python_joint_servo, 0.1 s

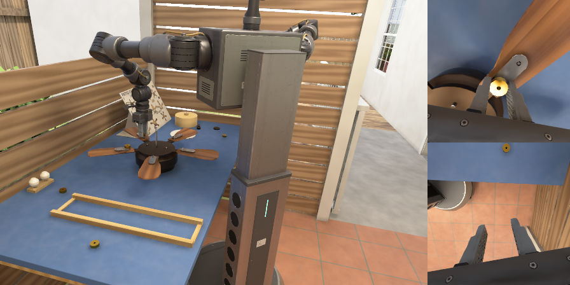R joints 114 52 -120 125 -73 6 97, 426 -350 1067, 0 0 -100, 90 -45 0, 40. L joints 90 37 -127 102 -54 -7 -167, 477 305 884, 0 0 -100, 65 -76 0, 26. Torso joints 840. Base. Camera -896 661 1436, 80 -45 -39, -47 -88 6
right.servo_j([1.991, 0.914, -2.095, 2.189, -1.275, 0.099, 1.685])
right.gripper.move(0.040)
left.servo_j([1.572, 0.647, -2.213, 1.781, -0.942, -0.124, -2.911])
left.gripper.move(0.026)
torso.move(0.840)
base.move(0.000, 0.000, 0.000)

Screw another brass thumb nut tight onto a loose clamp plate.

left.servo_j([1.537, 0.667, -2.145, 1.774, -0.991, -0.139, -2.494])
left.gripper.move(0.036)
